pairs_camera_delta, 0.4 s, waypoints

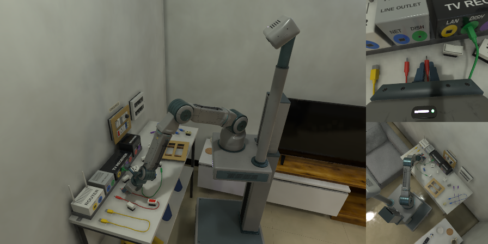R -319 370 1230, -63 53 57, 35 -46 81, 12. Camera 961, 1 -86 -51

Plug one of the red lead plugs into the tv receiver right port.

position x=+1 y=-11 z=-6 rotation rx=-0.1 ry=+0.1 rz=+0.0 grip=-11
